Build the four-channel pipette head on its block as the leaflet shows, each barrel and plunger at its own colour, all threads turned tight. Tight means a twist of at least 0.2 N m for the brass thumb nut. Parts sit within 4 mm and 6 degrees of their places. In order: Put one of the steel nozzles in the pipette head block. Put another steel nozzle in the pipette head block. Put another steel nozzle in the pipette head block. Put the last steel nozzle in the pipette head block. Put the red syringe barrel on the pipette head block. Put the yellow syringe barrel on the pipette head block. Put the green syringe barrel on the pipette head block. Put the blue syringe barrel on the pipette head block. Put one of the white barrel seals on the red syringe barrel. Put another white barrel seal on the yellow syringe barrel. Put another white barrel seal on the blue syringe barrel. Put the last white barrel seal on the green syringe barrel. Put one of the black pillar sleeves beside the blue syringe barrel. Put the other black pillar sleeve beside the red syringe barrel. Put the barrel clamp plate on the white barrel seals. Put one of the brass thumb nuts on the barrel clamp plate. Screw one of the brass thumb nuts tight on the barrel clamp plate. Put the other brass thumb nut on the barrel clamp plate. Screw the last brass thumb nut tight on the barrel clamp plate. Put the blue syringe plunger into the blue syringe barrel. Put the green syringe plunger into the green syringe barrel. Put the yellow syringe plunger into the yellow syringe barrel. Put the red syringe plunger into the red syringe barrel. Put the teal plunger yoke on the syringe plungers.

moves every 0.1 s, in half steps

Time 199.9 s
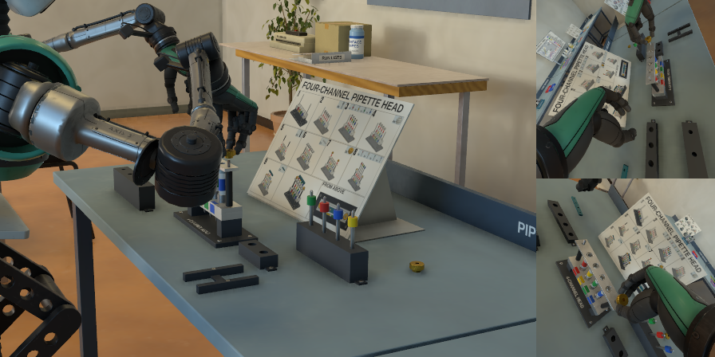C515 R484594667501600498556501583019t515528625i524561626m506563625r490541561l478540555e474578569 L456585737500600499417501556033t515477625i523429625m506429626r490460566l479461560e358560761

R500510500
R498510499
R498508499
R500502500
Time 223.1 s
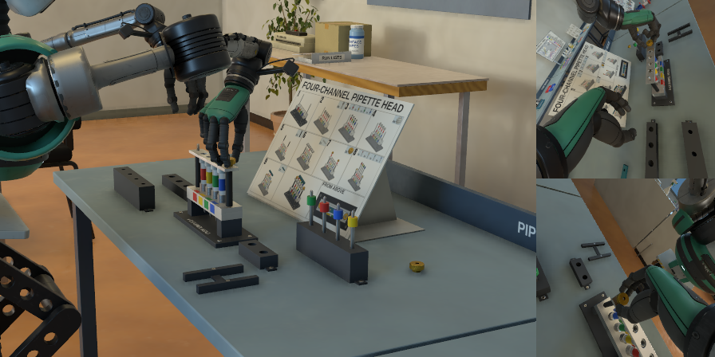C515 R485598666500600500446500416022t515528625i524565626m506565625r490540566l478539559e475539610 L456585737500600499417501556033t515477625i523429625m506429626r490460566l479461560e358559761

R500498500500524500500t500506498i500496499m500498499
R500500500500548500500t502518494i499492497m500492497r500500497l501500498e505506485
R500500500500578500500t503527489i498488495m500487494
R498498499501602503500i498487495r500500497l501500497e513504446
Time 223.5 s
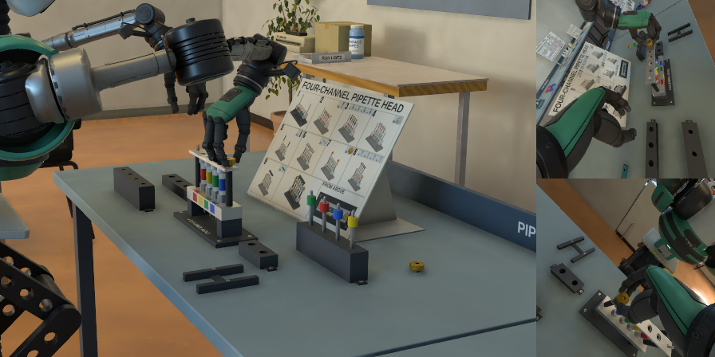C515 R485599666501600500416501446017t515531623i524563625m507564624r490540564l479539557e476540607 L456585738500600499417501556033t515477625i523429625m506429626r490460566l479461560e358559761

R498498499501614503500t504528489i497485495m499486494r500500497
R498496499502616501500t504530488i497484495m499485494r500500497l501500498e510492411
R498496499502616501500t505532486i497483494m499484493r500500497l500500498
R497498501501616503500r500500497l500500498e496486394
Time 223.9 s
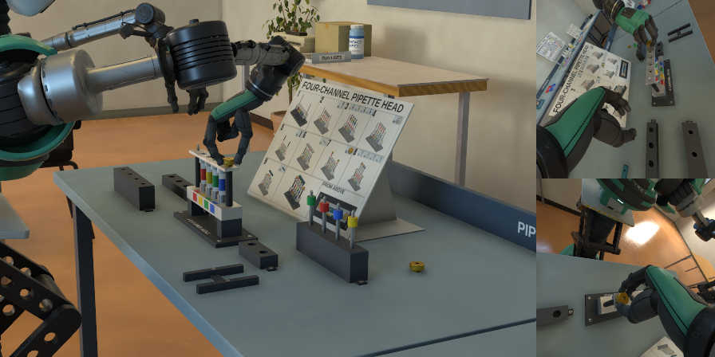C515 R485599666501600500403501526016t515531624i524562625m507563625r490540560l479539555e478540590 L456584737500600499417501556033t515477625i523429625m506429626r490460566l479461560e358559761

R497498501501616503500t505533484l500500498
R497496501499616502500t504531486i497485494m499486493r500501497l500501498e477476397
R497496501502616501500t504529488i497486495m499487494l500501498
R496498503502614501500t504527489i497487495e463456429
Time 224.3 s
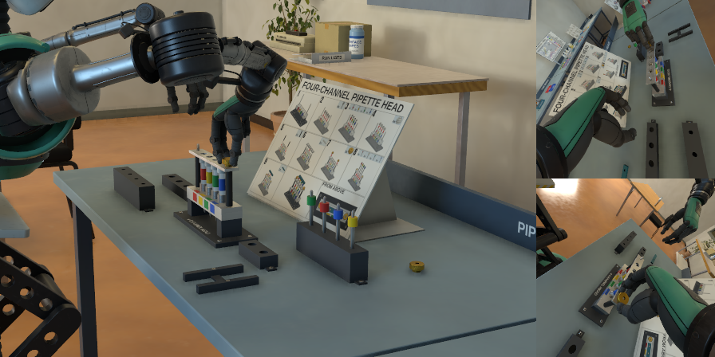C515 R485599666500600499455501589016t515531624i525562625m506563625r490541557l479540552e474535570 L456584737500600499417501556033t515477625i523429625m506429626r490460566l479461560e358558761

R498498504502604501500t504525490i497488495m499488495r499501499l500501499
R498498504502592501500t504524491i497489496m500489495e457420488
R499498506500582500500r500501499l500501499
R500498504500570500500t504526490r500502499
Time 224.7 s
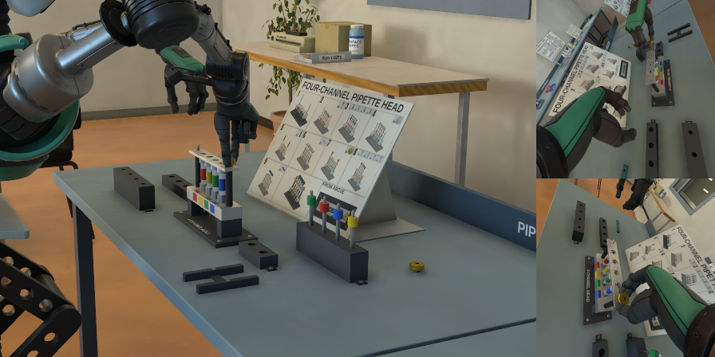C515 R484599666499600500517500599017t514530624i523562625m506563624r490542556l478541551e465520565 L456584737500600500417501556033t515477625i523429625m506429626r490460566l479461560e358559761

R501498503498560499500e456420541
R501498503498554499500t505528489i499488496m499489495e471450533
R501500503498554499500t506528489m499487495e482468529
R501500503499562497500t506529488i498487495m499487494e494484526
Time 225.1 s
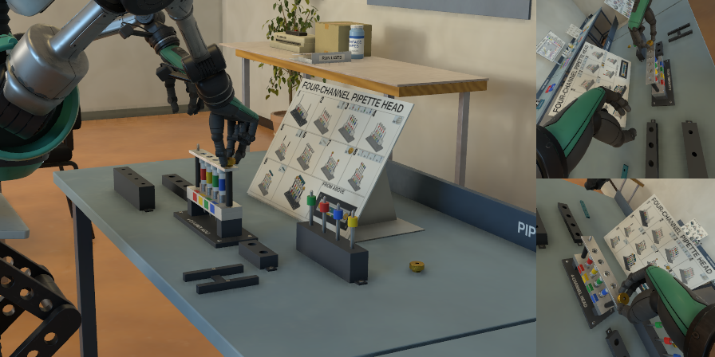C515 R484598666498600500554500584016t514531624i524562625m506563625r490543556l478542551e459508571 L456585737500600499417501556033t515477625i523429625m506429626r490460566l479461560e358559761

R501500503499572497500e511504523
R503500504498580499500t506528489e526522528
R503500504498594499500e540534546
R504500502498608499500e539532570
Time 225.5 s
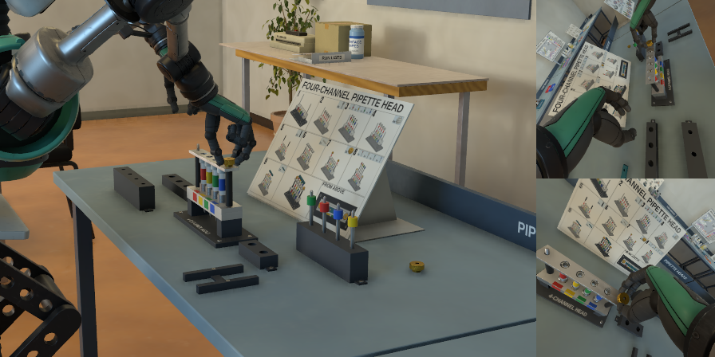C515 R484598666499600501589501546016t515531624i524562625m505563624r490543556l478542551e463512577 L456585737500600500417501556033t515477625i523429625m506429626r490460566l479461560e358559761

R504500502498616499500
R504500502496616500500
R504498502496616500500t505530488i497486495e495502611
R502500501497618501500
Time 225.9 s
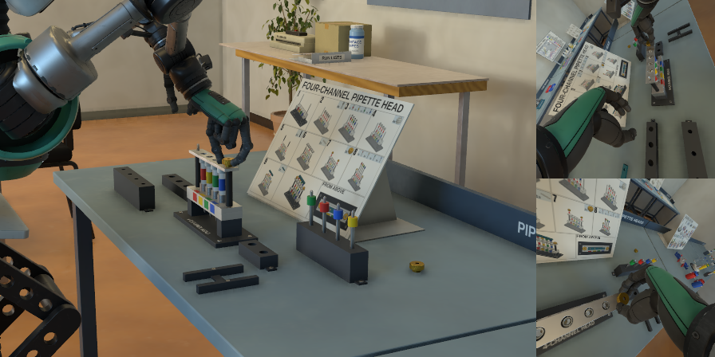C515 R485598667500600501590501456016t516531624i523562625m505562624r490543556l478542551e465513597 L456585738500600499417501556033t515477625i523429625m506429626r490460566l479461560e358559761

R502500501498618499500
R502498501497612501500e497526574
R502498501497592501500
R502498501497568501500
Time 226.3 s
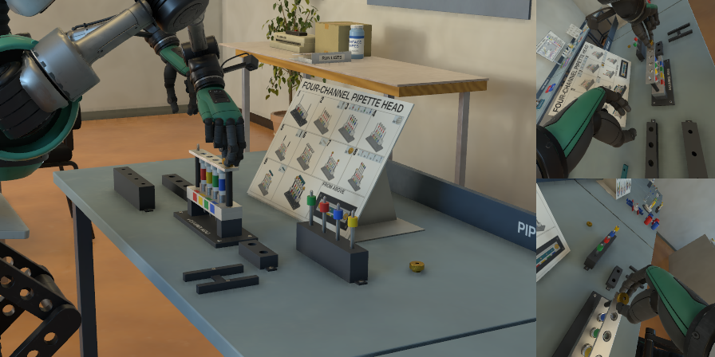C515 R485598666501600501538501407016t516531624i523563625m505562624r490543556l478542551e465518611 L456585737500600499417501556033t515477625i523429625m506429626r490460566l479461560e358559761

R500498500497538501500
hold
R500498500500502500500t503529488
hold
Rt502522492i499488496m500490496
Rt501508498i500496499m500497499
Rt500499500i500501500m500501500
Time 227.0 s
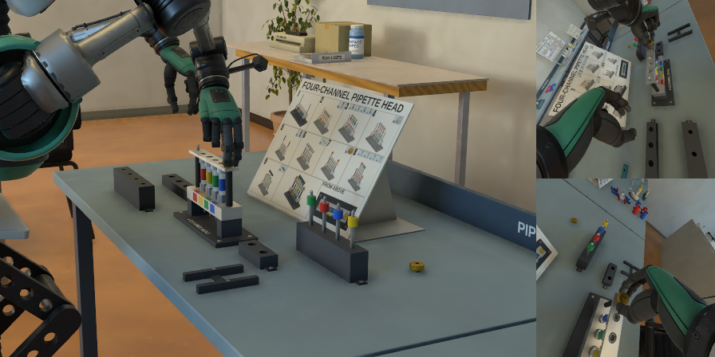C515 R485598666501600500527500404017t516530624i524563625m505563624r490543556l478542551e465520613 L456585737500600499417501556033t515477625i523429625m506429626r490460566l479461560e358559761

Rt500499500i499501500m500501500
R501500498500494500500t500499500i499502500m500501500
R500500500500476500500t501498500i500502500m500502500
R500500500500452500500t500494500i500506500m500506500r500499501l500499501
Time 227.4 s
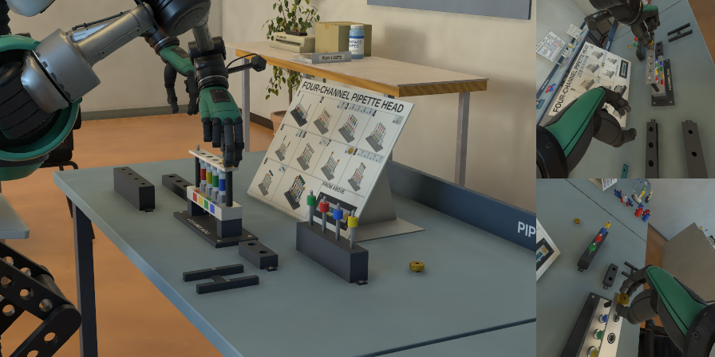C515 R485598666500600500534500406022t516528624i523566625m505565625r490543556l478542551e465519613 L456585737500600499417501556033t515477625i523429625m506429626r490460566l479461560e358559761

R500500500500422500500t500493500m501508500r500499502e495474464
R500500500501398498500t499496500i500504500m501506500r500498506l500499504
R499498497501386498500m501501500r500499504l501499503
R498498499500384500500i501501500r500499507l501499506e503482412
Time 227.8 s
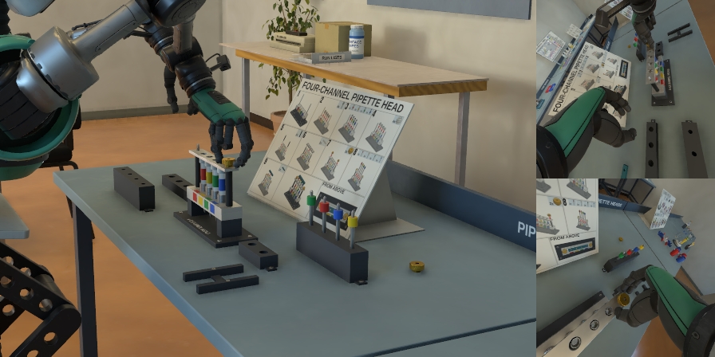C515 R485599667500600501579500439034t515522624i523571625m506572625r490541560l478540553e465514602 L456585738500600499417501556033t515477625i523429625m506429626r490460566l479461560e358559761

R498500499500384500500
R498500499501386498500r500499503l500499504e507508394
R498498499501386498500r500500502l500500502
R498498499501386498500r500500501e515554383
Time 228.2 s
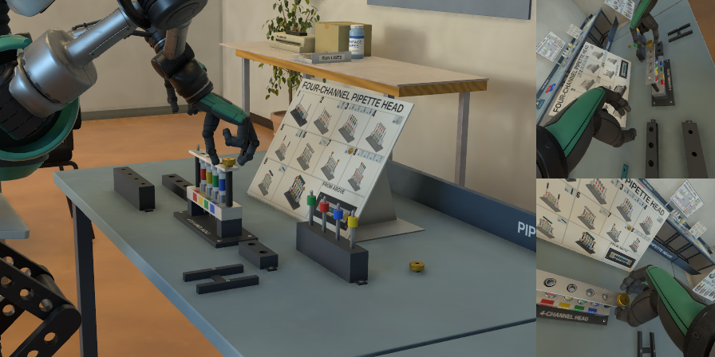C515 R484598667500600500596500528034t515522624i524572625m506571625r490540565l478539559e467516580 L456584737501600499417501556033t515477625i523429625m506429626r490460566l479461560e358559761

R501500498500392500500
R503500499502400501500
R503498499502408501500e499540444
R502498501502416501500
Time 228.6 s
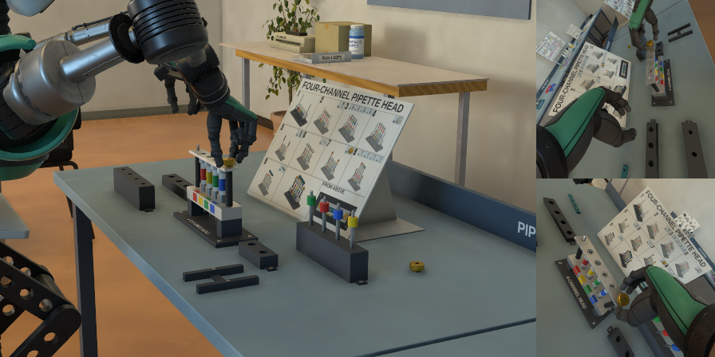C515 R484598666500600499551501586034t515522624i524572625m506571625r490540566l478539560e468526563 L456585737500600499417501556033t515477625i523429625m506429626r490460566l479461560e358559761

R502498501503420499500e515564474
R503498499502418501500e524584483
R503500495500414500500e527592500 Le500502500
R502502496500408500500
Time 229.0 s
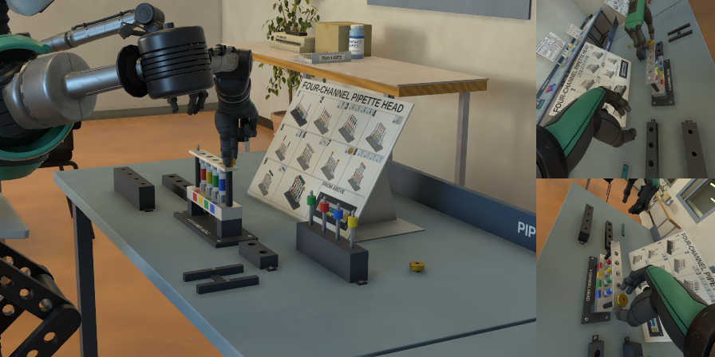C515 R484598667500600500503500600034t515522624i524572625m506571625r490540566l478539560e472541560 L456584737501600499417501556033t515477625i523429625m506429626r490460566l479461560e358559761

R501502498500398500500
R499498502501388498500
R499500502501384498500
R500500500501384498500e523514603
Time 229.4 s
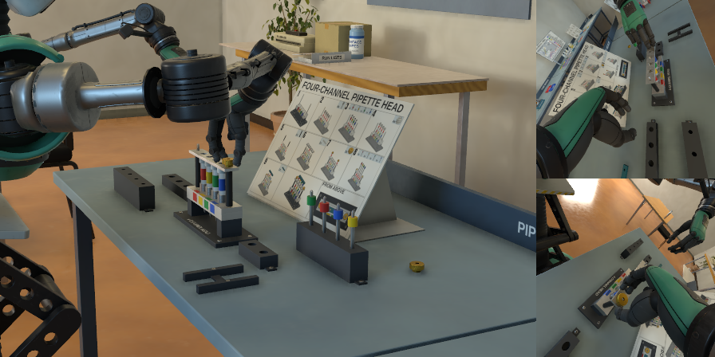C515 R484598666500600500427500568034t515522624i524572625m506571625r490540566l478539560e478550573 L456585737500600500417501556033t515477625i523429625m506429626r490460566l479461560e358559761

R501500498498384499500
R500500500499382497500e506490612
R500502500499382497500
R502500501497384496500e490486598
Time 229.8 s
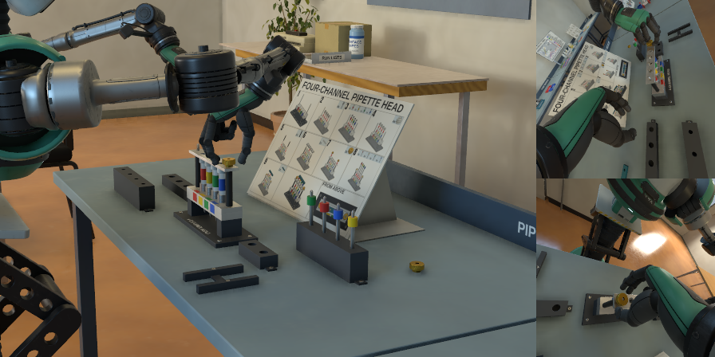C515 R484598666500600501400500491034t515522624i524572625m506571625r490540566l478539560e480550595 L456585737500600500417501556033t515477625i523429625m506429626r490460566l479461560e358559761

R500502500497384496500e483466585
R502500501498390495500e477444569
R503498499498410495500e478444549
R502500496497434496500e483460530
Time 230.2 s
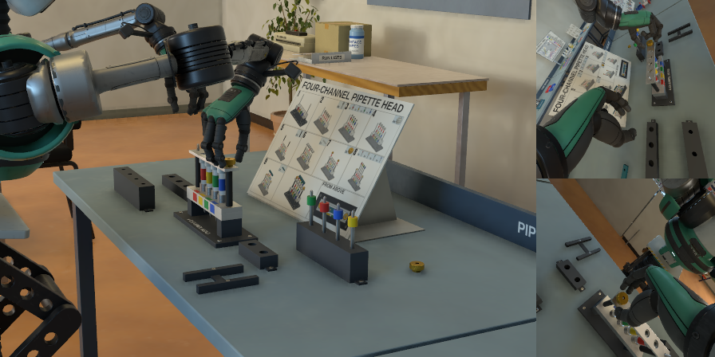C515 R485599666500600501434501425034t515522624i524572625m506571625r490540566l478539560e476541609 L456585738500600499417501556033t515477625i523429625m506429626r490460566l479461560e358559761

R501498498498464499500
hold
hold
hold
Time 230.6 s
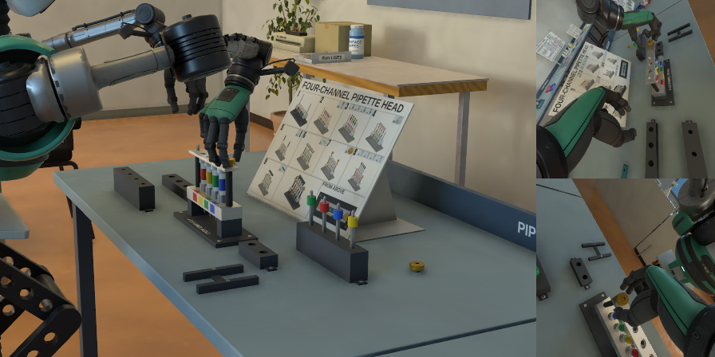C515 R485598666500600500447500415034t515522624i524572625m506571625r490540566l478539560e475539611 L456585737500600499417501556033t515477625i523429625m506429626r490460566l479461560e358559761

Rt500503500i500496500m500498500
R498500499499502497500t500508500i500491500m500492500
Rt500503500i500498500m500499500
R501500498500506500500t501516496i499493498m500493498r500500498l501500498
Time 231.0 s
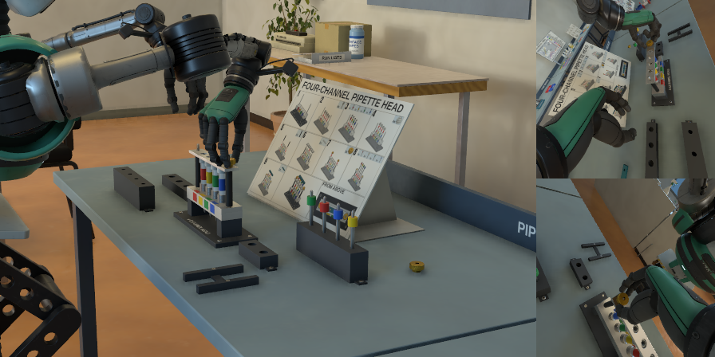C515 R485599666501600500446500416024t515527624i524566625m506567625r490540566l478539559e475539611 L456585737500600499417501556033t515477625i523429625m506429626r490460566l479461560e358559761

R501500498502524501500t500499500i500495500m500497500r500499500l501500500
R498500499500548500500i500496501m500497501r500500501e503500484
R498498499500580500500t501508498i499498499m500498499r500500501
R500498500502602501500t502524492i498491496m500491496r500500497l500500498e515506452
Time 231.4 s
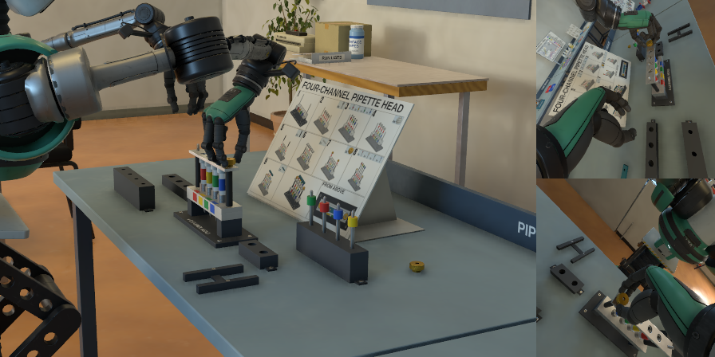C515 R485599666501600500416501446019t515529624i524563625m506564624r490540566l479539559e476540607 L456585737501600499417501556033t515477625i523429625m506429626r490460566l479461560e358559761

R500498500501614503500t504536484i497484493m499485492
R498498499501616503500t505535484i497483493m499485493r500500497l500500497e512500412
R496498498501616503500t505535484i497481493m499483493r500500497l501500497e504492400
R496496500502616501500t504528489i498484494m500487495r500500497
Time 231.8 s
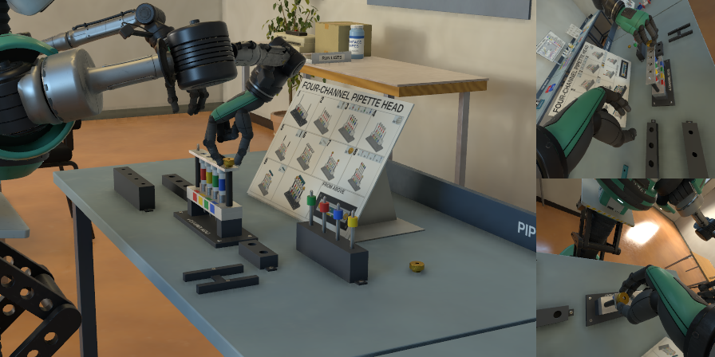C515 R485599666501600499401501516016t515531623i523563625m505563624r490540562l479539556e478540590 L456584737500600499417501556033t515477625i523429625m506429626r490460566l479461560e358559761

R497496501502616501500t503526490i499485495m500488495r500500497l501501498e487482394 Le502500501
R497498501502616501500t504530487i498485494m500487494r500500497l500500498
R497498501502616501500t504533486i497484494m500486494l500500498
R499498502502614501500t505535484i497482493m500484493r500501498l500500498
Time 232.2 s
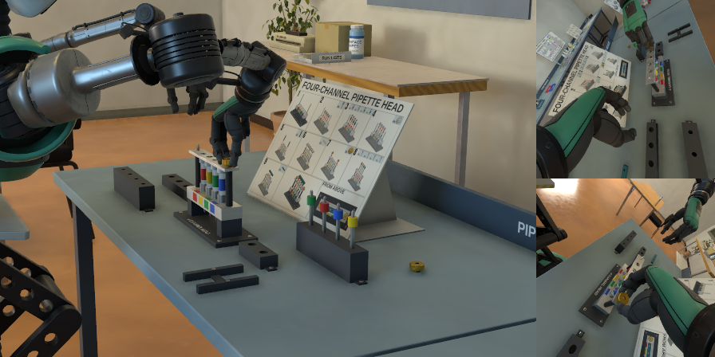C515 R484599666500600499455501589016t515531623i524562625m505562624r490540559l479540553e474536569 L456584737500600499417501556033t515477625i523429625m506429626r490460566l479461560e358559761

R498498504502602501500t504534485
R498498504502590501500t504533486i497482494r500501499l500501499
R500498504502582501500t505532487i496485495m500485494r499501499
R500498504500574500500t506530488i496487495m500486494l500501499
